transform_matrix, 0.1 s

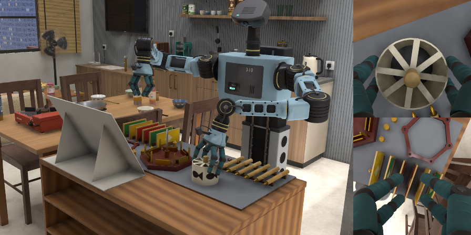R 404 -354 239, 16 6 -98, 33 -94 0, 24, tips 19 -20 131, 19 20 131, -19 20 131, -19 -20 131. L 537 139 66, 32 -12 -94, -35 -94 0, 95, tips 18 56 131, 19 -55 131, -19 -55 131, -19 55 131. Base. Camera 1582 962 590, -71 -66 -25, -68 73 2
right matrix: 0.929 0.331 0.164 0.404 0.326 -0.944 0.057 -0.354 0.173 0.000 -0.985 0.239; gripper: 0.024; thumb: 0.019 -0.020 0.131; index: 0.019 0.020 0.131; middle: -0.019 0.020 0.131; ring: -0.019 -0.020 0.131
left matrix: 0.880 -0.347 0.323 0.537 -0.324 -0.938 -0.123 0.139 0.346 0.003 -0.938 0.066; gripper: 0.095; thumb: 0.018 0.056 0.131; index: 0.019 -0.055 0.131; middle: -0.019 -0.055 0.131; ring: -0.019 0.055 0.131
base: 0.000 0.000 0.000

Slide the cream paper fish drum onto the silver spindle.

right matrix: 0.929 0.331 0.164 0.404 0.326 -0.944 0.057 -0.354 0.174 0.000 -0.985 0.239; thumb: 0.019 -0.021 0.131; index: 0.019 0.021 0.131; middle: -0.019 0.021 0.131
left gripper: 0.083; thumb: 0.018 0.049 0.131; index: 0.019 -0.049 0.131; middle: -0.019 -0.049 0.131; ring: -0.019 0.049 0.131
